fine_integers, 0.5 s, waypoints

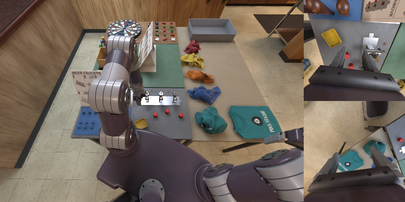R 323 -433 360, 0 0 -100, 0 100 0, 94. L 362 287 167, 2 -1 -100, 96 29 1, 50. Base. Head 25 60. Camera 3 27 918, 45 21 -87, 42 -91 0
32280,-43305,35977,-1,-31392,-33,9400,36224,28707,16660,18651,25074,92,5030,0,0,0,4350,10486

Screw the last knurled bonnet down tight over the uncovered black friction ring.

32283,-43263,35994,-1,-31406,-8,9400,24674,36728,16434,11175,29253,63,5030,-12,-9,-2,4346,10485
